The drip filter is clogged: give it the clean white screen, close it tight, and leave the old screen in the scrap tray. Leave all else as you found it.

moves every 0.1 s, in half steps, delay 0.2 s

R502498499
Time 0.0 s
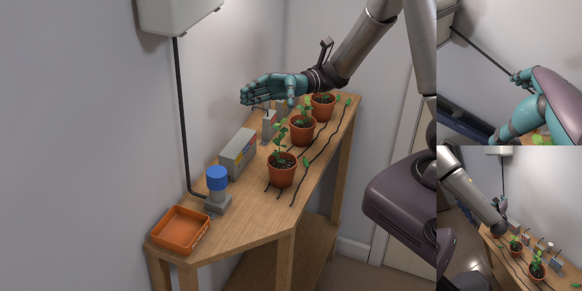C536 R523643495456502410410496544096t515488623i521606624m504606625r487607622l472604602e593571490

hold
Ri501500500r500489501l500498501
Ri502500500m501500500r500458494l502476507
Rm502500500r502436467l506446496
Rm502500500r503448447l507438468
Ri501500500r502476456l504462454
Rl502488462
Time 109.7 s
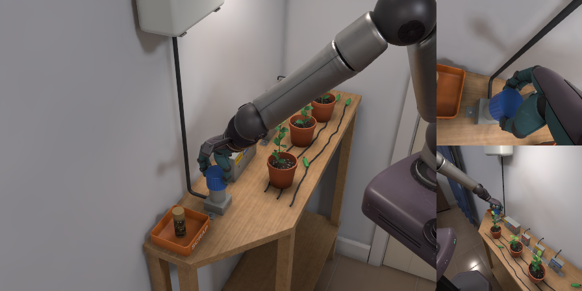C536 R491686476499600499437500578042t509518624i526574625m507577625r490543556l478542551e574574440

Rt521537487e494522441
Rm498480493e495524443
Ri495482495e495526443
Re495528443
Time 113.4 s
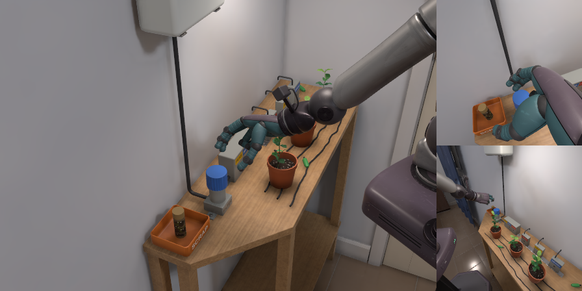C536 R501659461436568463451501587072t515503624i524591625m506591626r490540566l479539559e607561442

hold
hold
hold
hold
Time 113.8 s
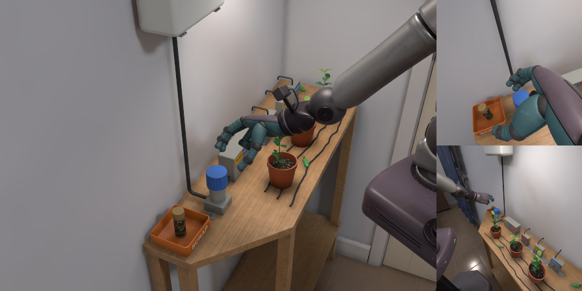C536 R501659461436568464451501587072t515503624i524591625m506591626r490540566l479539559e607561442

done
